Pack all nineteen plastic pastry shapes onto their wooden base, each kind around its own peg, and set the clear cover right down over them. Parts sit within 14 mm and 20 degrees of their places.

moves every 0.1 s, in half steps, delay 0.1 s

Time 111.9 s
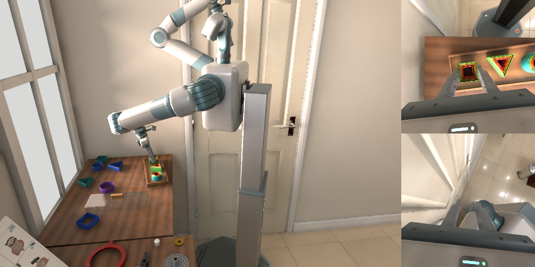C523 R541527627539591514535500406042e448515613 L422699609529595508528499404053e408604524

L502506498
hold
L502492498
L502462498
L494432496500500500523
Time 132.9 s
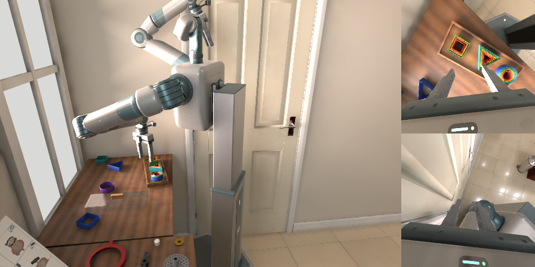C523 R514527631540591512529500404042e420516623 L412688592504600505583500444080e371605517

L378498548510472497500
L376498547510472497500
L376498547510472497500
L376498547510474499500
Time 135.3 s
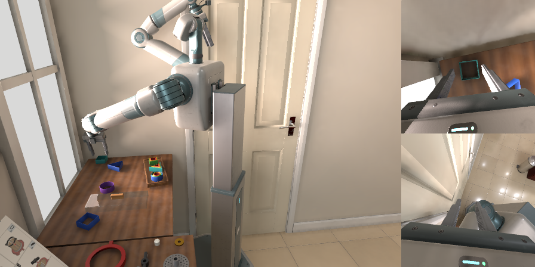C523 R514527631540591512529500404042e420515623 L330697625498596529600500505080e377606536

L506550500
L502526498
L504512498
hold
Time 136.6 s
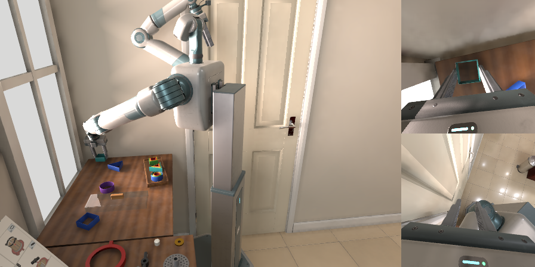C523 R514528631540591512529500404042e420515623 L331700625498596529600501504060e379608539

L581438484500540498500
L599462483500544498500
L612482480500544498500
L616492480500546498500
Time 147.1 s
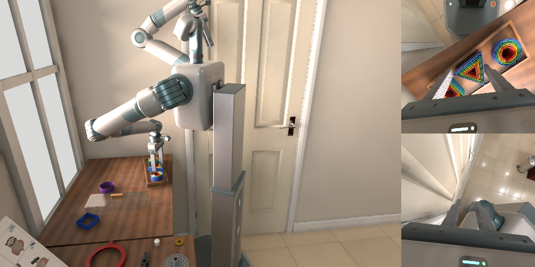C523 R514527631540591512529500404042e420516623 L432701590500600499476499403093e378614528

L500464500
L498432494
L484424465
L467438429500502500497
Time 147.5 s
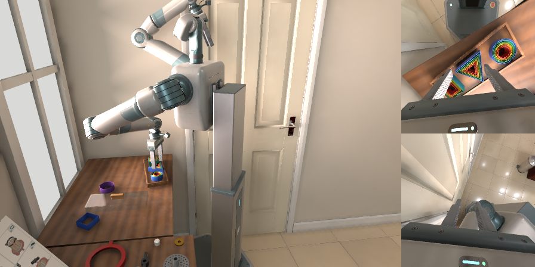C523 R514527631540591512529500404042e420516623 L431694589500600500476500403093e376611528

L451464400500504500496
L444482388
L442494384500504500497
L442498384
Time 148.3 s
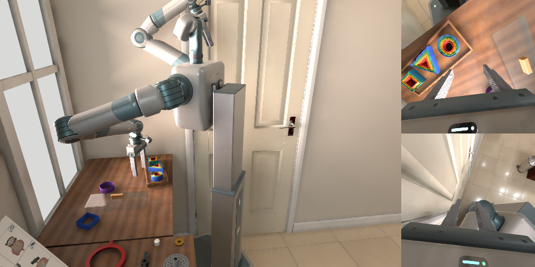C523 R514527631540591512529500404042e420515623 L412688552500600500472500404086e367598488

L442500384500504500500
L442498386
L442498386500504502500
L442498386
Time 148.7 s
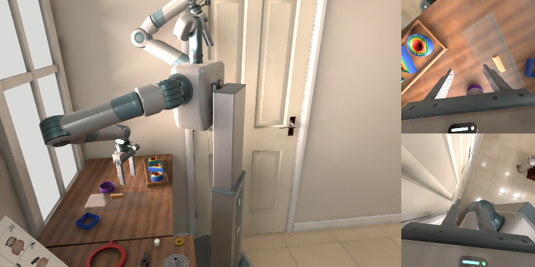C523 R514527631540591512529500404042e420515623 L401688532500600500470501405086e371589462

L442498386498504500500e555450382
L442498386e560452390
L442498386498504500500e563456400
L444498386e569464405
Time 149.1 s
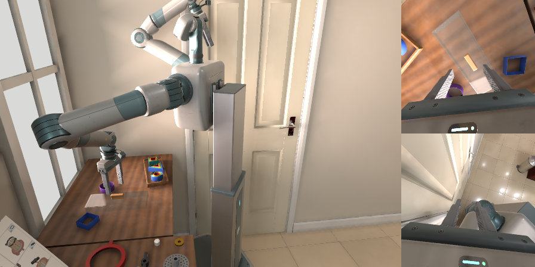C523 R514527631540591512529500404042e420515623 L390688511501600500468500405086e381581440

L444498386500504502500e572468411
L442498386e572472421
L442504386498504502500e567478431
L444512392e562498444
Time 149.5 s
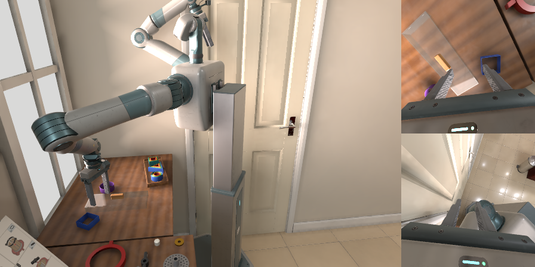C523 R514527631540591512529500404042e420516623 L380688491500600501466501406086e394575423

L454528409498502500500e543508465
L467540431500502500500e523510482
L481534461
hold
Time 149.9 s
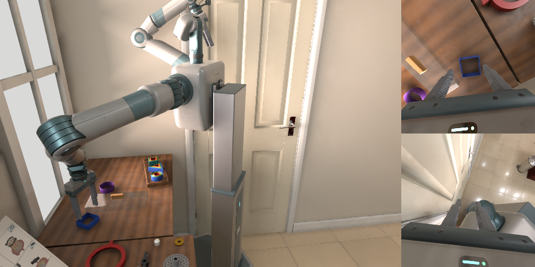C523 R514527631539591512529500404042e420516623 L372693476501600500464501407086e403575415

L500502498498500502500
hold
hold
L502528504500500502497
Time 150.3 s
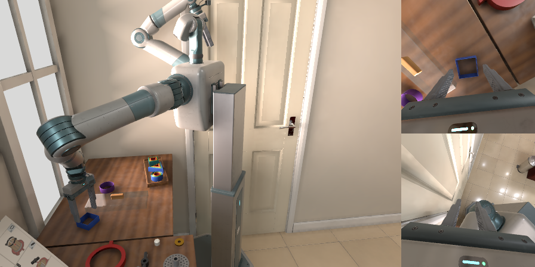C523 R514527631540591512529500404042e420516623 L371695475500600500464500407086e403575415

L499554508502500502496
L499564508
L500548506
L500526502
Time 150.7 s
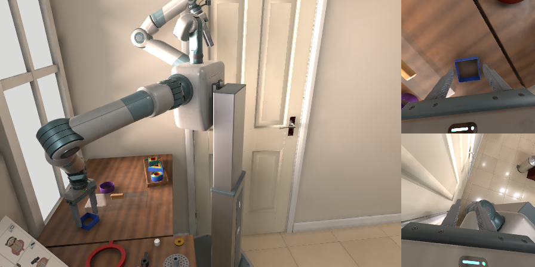C523 R514527631540591512529500404042e420516623 L371703475500600500464500407082e400579418

L502510500500500500497
hold
L504498500500500500497
hold
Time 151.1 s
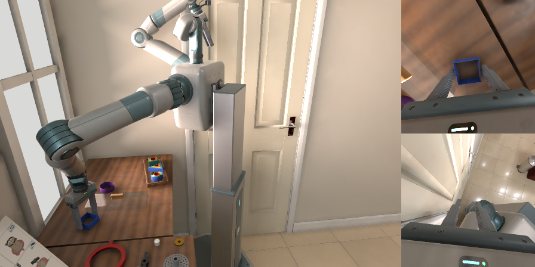C523 R514527631540591512529500404042e420516623 L371706475500600500464500407076e398580420

L502498502500500500497
hold
L502498502500500500497
hold
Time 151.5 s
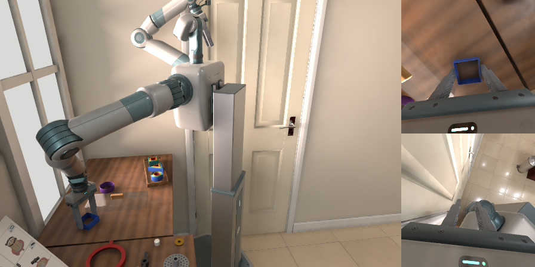C523 R514527631540591512529500404042e420516623 L371706476500600500464500407070e398580420

L504496500500500502497
hold
L504490500498500500497
L502460500
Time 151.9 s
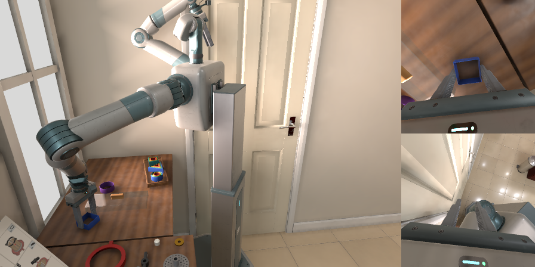C523 R514527631540591512529500404042e420516623 L371706475499600500464500407067e398580419

L504428506500500500500
L512408529500494500496
L524412558500490500509
L536436591500486500500e466494530
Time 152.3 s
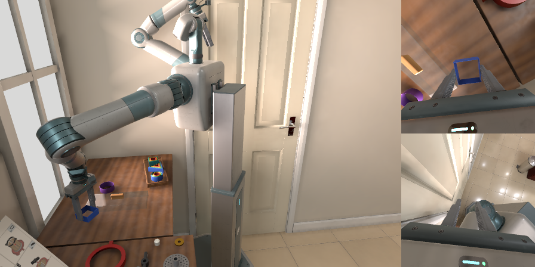C523 R514527631540591512529500404042e420516623 L372694478499600500466500406066e402577416

L542464611500484500500e440502554
L548486622500484500500
L547494624500484500500
L549498624500484500500
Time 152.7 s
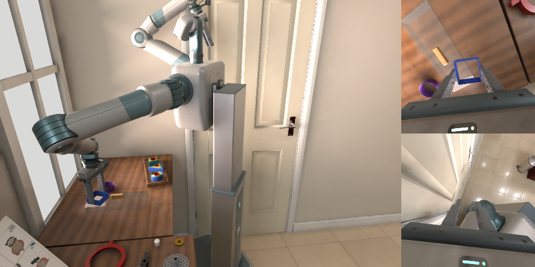C523 R514527631540591512529500404042e420516623 L379688497499600499475499403067e394577424

L552498622500484498500
L551498624502484500500e430536607
L551498624502484500500
L549498626502484500500
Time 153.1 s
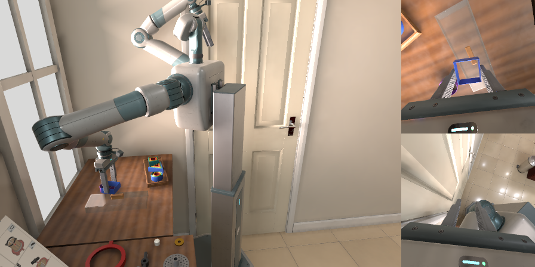C523 R514527631540591512529500404042e420515623 L387688518499600499485499401067e381583440

L547498624500482500500
L549498624500482498500
L549498624502484500500e464540634
L549498624502484500500
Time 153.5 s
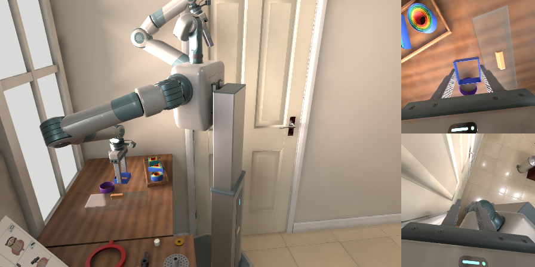C523 R514527631540591512529500404042e420516623 L395688540500600499496499400067e371591462

L549496624502484500500
L549496624502484500500
L549498624502484500500
L549498624500484500500
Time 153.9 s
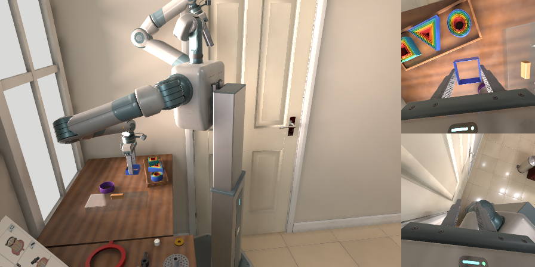C523 R514527631540591512529500404042e420515623 L403688562500600500505500400067e367598486

L549498624500484500500
L549498624500484500500e519524634
L549498624502484502500e525522630
L548500622502484500500e531520625
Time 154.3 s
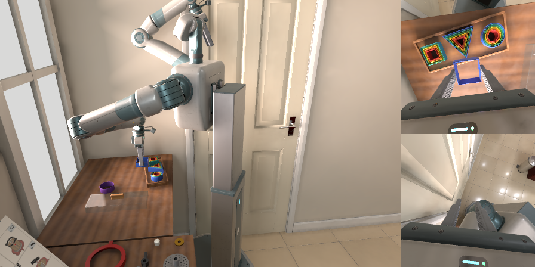C523 R514527631540591512529500404042e420515623 L412688584500600499515499401067e369604510

L548502618502484500500
L541510605502484500500
L536518587502486500500
L522518554
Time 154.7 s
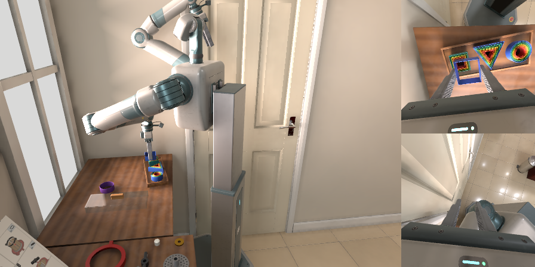C523 R514527631540591512530500404042e420515623 L419689604500600499525499403067e375607531

hold
L504502504
hold
hold
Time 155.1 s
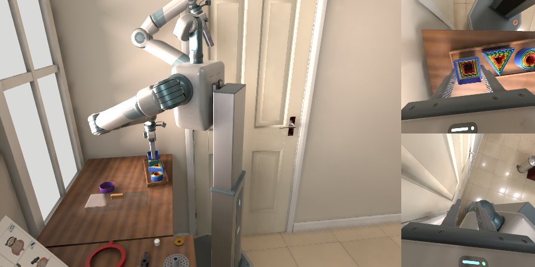C523 R514528631539591512529500404042e420515623 L421691609500600500528500404067e379609537

hold
hold
L500500498500498502500
L498504496
L500514496
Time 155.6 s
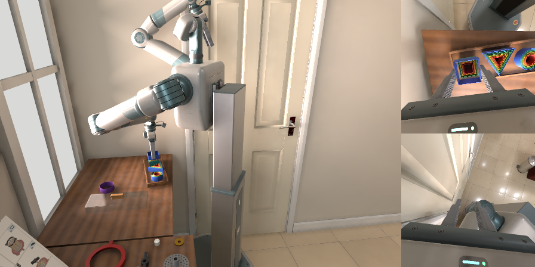C523 R514528631539591512529500404042e420515623 L421691609500600500528500404067e379610537

L500524496
L502534498
L500538498
L502534500
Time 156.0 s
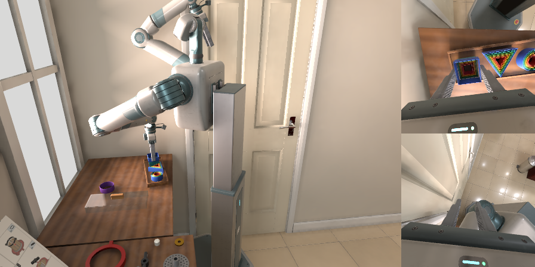C523 R514527631540591512529500404042e420515623 L421695608500600500529500404067e380612537

L502528498500498500510
hold
L500506498
hold
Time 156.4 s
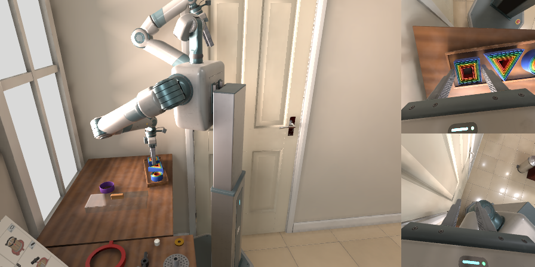C523 R514527631539591512529500404042e420515623 L421701608500600499529500404077e381615537

L500494498
L502464498
L496432494500502500516
L476424468500506500500
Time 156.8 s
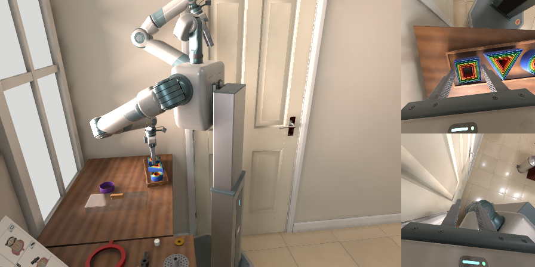C523 R514528631540591512529500404042e420515623 L421698608500600500529500404077e381614537

L454438439500512500500
L434464409500514500500
L425482398500516500500
L421494392500516500500
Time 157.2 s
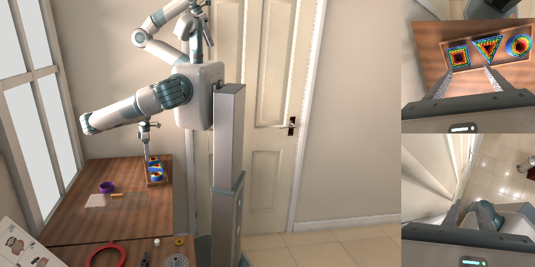C523 R514528631539591512529500404042e420515623 L413688598499600500523500403093e374606528

L421496394500516500500
L421498396498516500500
L423498396498516500500
L423498396498516500500
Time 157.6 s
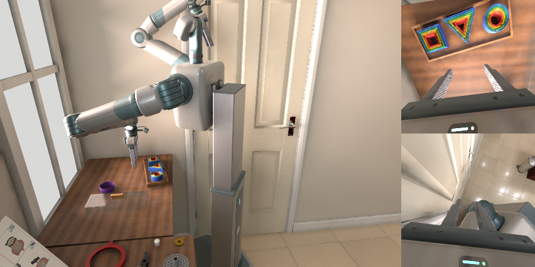C523 R514527631540591512529500404042e420515623 L398688579499600500513500401093e368600506

L423498396500516500500
L421500396500516500500
L421500396500516500500
L421504396498516500500
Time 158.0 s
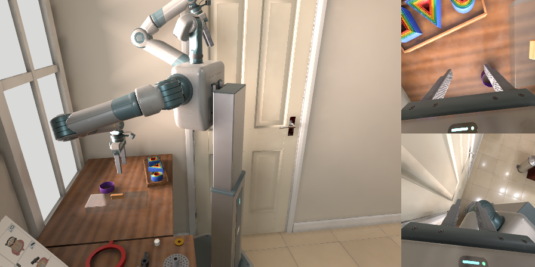C523 R514527631540591512529500404042e420515623 L384688561500600500503500400093e367594485

L425512400498514502500e514470409
L440528418498514502500
L454542439500512502500
L474534464
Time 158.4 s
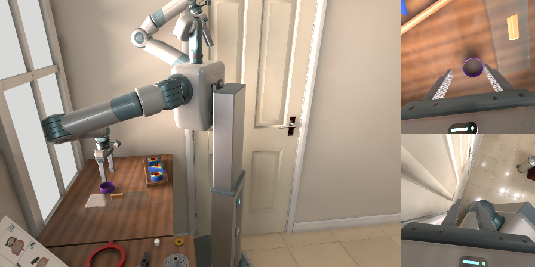C523 R514527631540591512529500404042e420515623 L371691545499600500494500400093e369590468

L489518483
hold
hold
hold
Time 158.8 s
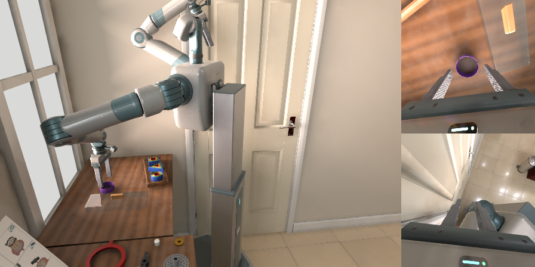C523 R514527631540591512529500404042e420516623 L369695541499600500491500400093e370591465

hold
hold
L504498502
L504498504
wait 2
